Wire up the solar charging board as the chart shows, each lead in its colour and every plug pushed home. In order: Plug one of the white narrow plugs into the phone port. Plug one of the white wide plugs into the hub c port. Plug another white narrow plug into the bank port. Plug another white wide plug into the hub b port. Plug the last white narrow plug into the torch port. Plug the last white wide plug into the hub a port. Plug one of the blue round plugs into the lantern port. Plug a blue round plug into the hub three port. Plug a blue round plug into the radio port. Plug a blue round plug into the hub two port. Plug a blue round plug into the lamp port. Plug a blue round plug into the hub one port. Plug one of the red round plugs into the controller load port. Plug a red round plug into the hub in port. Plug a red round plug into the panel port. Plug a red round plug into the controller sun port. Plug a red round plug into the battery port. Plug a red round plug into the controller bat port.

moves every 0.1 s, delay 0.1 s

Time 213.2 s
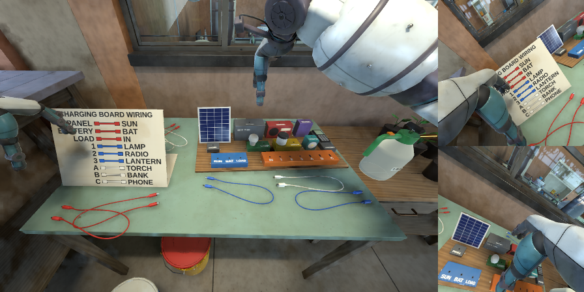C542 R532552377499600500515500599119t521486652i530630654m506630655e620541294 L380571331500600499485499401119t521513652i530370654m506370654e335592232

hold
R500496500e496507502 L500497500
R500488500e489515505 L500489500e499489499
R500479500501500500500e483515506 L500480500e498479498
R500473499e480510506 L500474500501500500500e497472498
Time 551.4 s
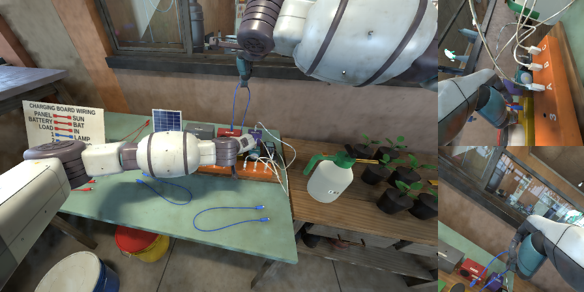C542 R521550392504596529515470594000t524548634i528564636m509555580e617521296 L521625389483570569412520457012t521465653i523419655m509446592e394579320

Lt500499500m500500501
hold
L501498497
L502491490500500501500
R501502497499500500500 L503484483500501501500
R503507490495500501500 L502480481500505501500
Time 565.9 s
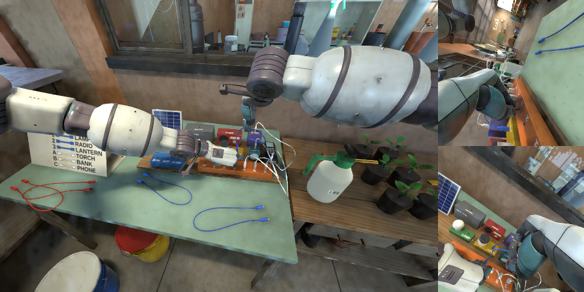C542 R524583368500600500515500599000t524548634i528564636m509555580e625535291 L515628368541574553410524536000t519451654i526436655m509446587e378533319

Lt502512500i498485501m500500505
Lt501511500i498483501
Li499492499
hold
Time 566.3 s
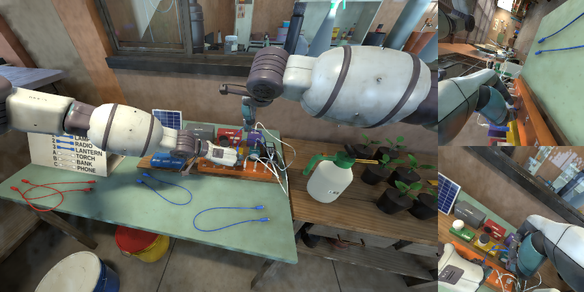C542 R524583368500600500515500599000t524548634i528564636m509555580e625535291 L515628368541574553410524536008t521462654i523422656m509446592e378533319

hold
hold
hold
hold
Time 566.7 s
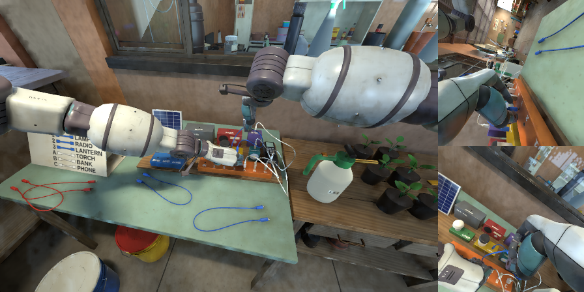C542 R524583368500600500515500599000t524548634i528564636m509555580e625535291 L515628368541574553410524536011t521464654i523420655m509446593e378533319

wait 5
L499497498
L495491493
R500497501 L492483488501499501500
R501487503 L492478485502495501500
R502476505 L493475484503492502500
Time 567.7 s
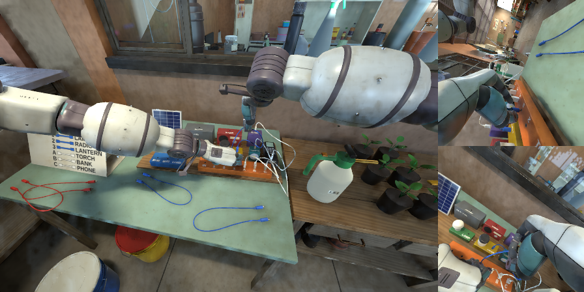C542 R524583368500600500515500599000t524548634i528564636m509555580e625534291 L513625365540574553410523536011t521464654i523420655m509446593e375532316

R502471507e498484500 L494473487504488503500e471552475
R502470507e498482500 L498469493505486504500
R503473507 L503471498505485503500
R503477506 L506473501505486503500
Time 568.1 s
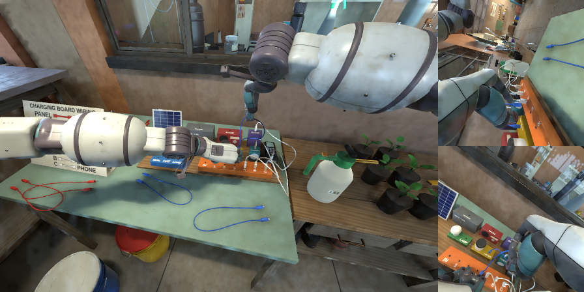C542 R525572371500600500515500599000t524548634i528564636m509555580e625529291 L511614360528573562404518523011t521464654i523420655m509446593e364549308

R502484504 L507479504505488502500
R501487503 L507482507504489502500
R500493502 L506488508503491502500
L506491507503493502500
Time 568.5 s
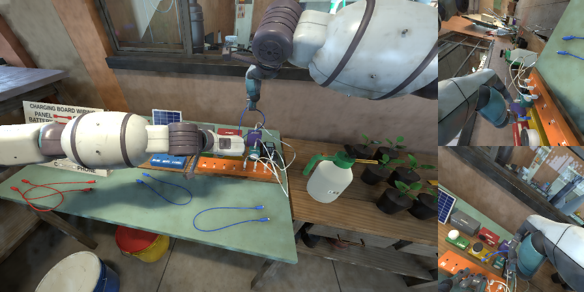C542 R526565372500600500515500599000t524548634i528564636m509555580e624526291 L512604363514570570401514506011t521464654i523420655m509446593e367556309

L504495505
hold
hold
hold
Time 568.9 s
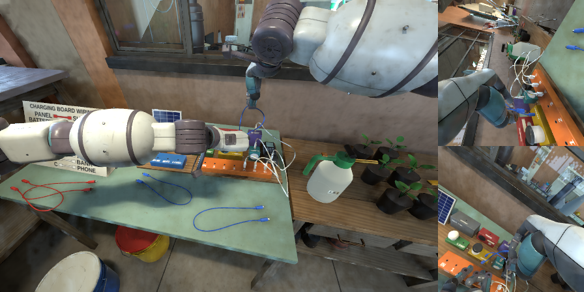C542 R526564373500600500515500599000t524548634i528564636m509555580e624526292 L514602365508568572401512500011t521464654i523420655m509446593e370556312

hold
hold
hold
hold
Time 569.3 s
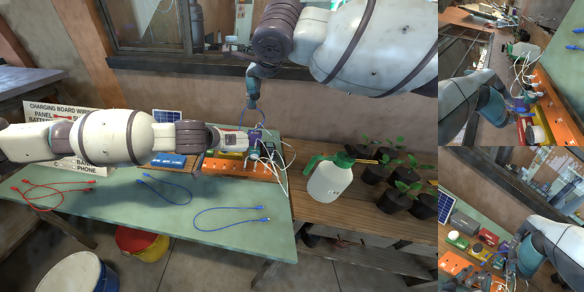C542 R526564373500600500515500599000t524548634i528564636m509555580e624526292 L514602365508568572401512500011t521464654i523420655m509446593e370556312

hold
hold
hold
hold
